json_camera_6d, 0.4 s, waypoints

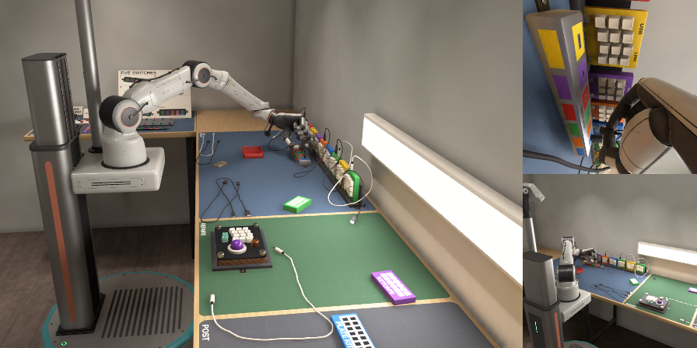R 181 -113 2012, 21 77 -61, 97 -22 6, 0, tips 24 53 154, 26 76 157, 10 65 88, -14 61 79, -32 60 71. Base. Camera 659, 1 -94 -35
{"arm": {"position": [0.181, -0.113, 2.012], "rotation": [0.081, 0.603, 0.793, 0.974, -0.216, 0.065], "gripper": 0.000, "thumb": [0.024, 0.053, 0.154], "index": [0.026, 0.076, 0.157], "middle": [0.010, 0.065, 0.088], "ring": [-0.014, 0.061, 0.079], "little": [-0.032, 0.060, 0.071]}, "base": [0.000, 0.000, 0.000]}

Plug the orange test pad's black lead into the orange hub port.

{"arm": {"position": [0.183, -0.101, 2.016], "rotation": [0.109, 0.605, 0.789, 0.968, -0.247, 0.055], "gripper": 0.000, "thumb": [0.026, 0.068, 0.147], "index": [0.029, 0.061, 0.148], "middle": [0.010, 0.064, 0.089], "ring": [-0.014, 0.061, 0.079], "little": [-0.031, 0.060, 0.072]}, "base": [0.000, 0.000, 0.000]}
